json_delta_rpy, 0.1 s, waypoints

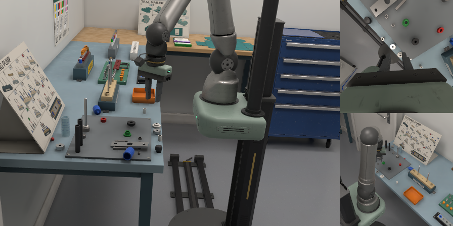R 320 225 135, 0 -1 -100, 83 -56 1, 31. Base. Camera 348 1527 598, -7 -93 -37, -100 4 7

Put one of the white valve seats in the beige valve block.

{"arm": {"position": {"x": -13.2, "y": 22.9, "z": -11.1}, "rotation": {"roll": 0.4, "pitch": 0.2, "yaw": 1.5}}, "base": {"forward": -0.1, "left": -0.4, "turn_left": 0.0}}
